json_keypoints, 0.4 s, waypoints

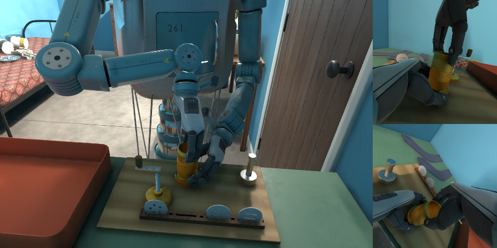R 400 -93 109, -8 -7 -99, 98 -18 -6, 46, tips 14 16 124, 21 77 125, 4 77 125. L 395 -90 28, 3 -85 -53, -97 9 -21, 59, tips 19 -15 125, 21 -91 125, 4 -85 127. Base. Camera 881 -296 490, -80 32 -51, 35 93 3
{"right": {"points": [409.7, -84.1, 228.8, 367.7, -86.8, 111.6, 432.8, -98.7, 107.3], "thumb": [13.7, 15.8, 124.4], "index": [21.4, 76.8, 125.4], "middle": [4.5, 77.4, 125.2]}, "left": {"points": [391.4, 11.4, 91.5, 356.8, -86.7, 19.9, 433.3, -94.0, 36.1], "thumb": [18.6, -14.6, 125.0], "index": [21.2, -91.2, 125.0], "middle": [4.1, -85.0, 127.2]}, "base": [0.0, 0.0, 0.000]}

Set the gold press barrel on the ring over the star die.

{"right": {"points": [415.2, -93.3, 228.7, 386.4, -73.1, 111.2, 417.8, -113.8, 107.8], "thumb": [18.8, 44.8, 117.4], "index": [20.1, 58.6, 121.5], "middle": [5.3, 69.1, 123.3]}, "left": {"points": [392.0, 11.5, 91.8, 363.1, -87.1, 21.9, 426.6, -93.1, 34.3], "thumb": [17.5, -30.3, 122.9], "index": [21.0, -90.9, 125.8], "middle": [4.1, -69.7, 124.8]}}
